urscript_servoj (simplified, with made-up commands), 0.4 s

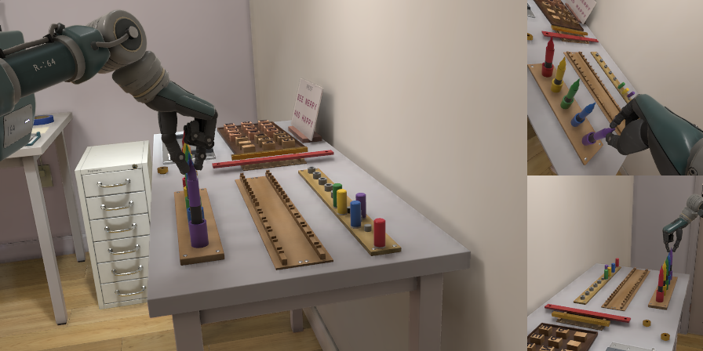R joints 87 75 -75 132 81 -65 26, 438 -169 952, 1 0 -100, 84 55 1, 3, tips 15 34 125, 16 58 126, 7 45 62, -10 42 56, -22 41 51. Torso joints 596. Base. Camera 526 -985 1177, 3 95 -30, 100 -5 -7
servoj([1.5133, 1.3126, -1.3174, 2.2974, 1.4122, -1.1326, 0.4537])
rq_move(248)
set_thumb([0.015, 0.034, 0.125])
set_index([0.016, 0.058, 0.126])
set_middle([0.007, 0.045, 0.062])
set_ring([-0.010, 0.042, 0.056])
set_little([-0.022, 0.041, 0.051])
set_torso([0.596])
set_base([0.000, 0.000, 0.0000])

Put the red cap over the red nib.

servoj([1.5612, 1.2065, -1.3082, 2.0839, 1.4850, -1.1718, 0.3300])
rq_move(213)
set_thumb([0.015, 0.025, 0.125])
set_index([0.015, 0.069, 0.125])
set_middle([0.007, 0.044, 0.069])
set_ring([-0.010, 0.041, 0.062])
set_little([-0.021, 0.039, 0.057])
set_torso([0.600])
set_base([0.000, 0.000, -0.0002])
